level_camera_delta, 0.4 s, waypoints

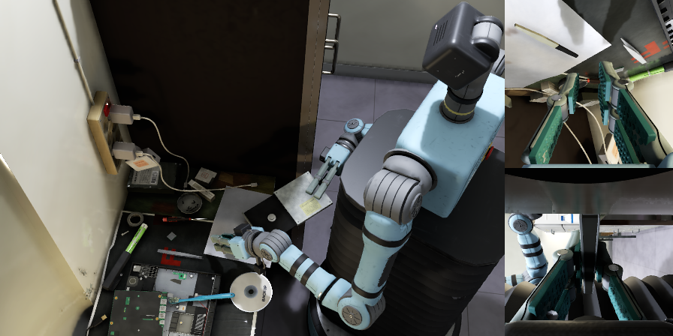R 151 1508 911, -55 11 -83, 4 99 11, 11. L -103 1508 766, -59 69 42, -73 -23 -65, 22. Camera 2258, -1 83 55, 100 2 0

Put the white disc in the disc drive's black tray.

R500487499493500503489 L540495474502527545503
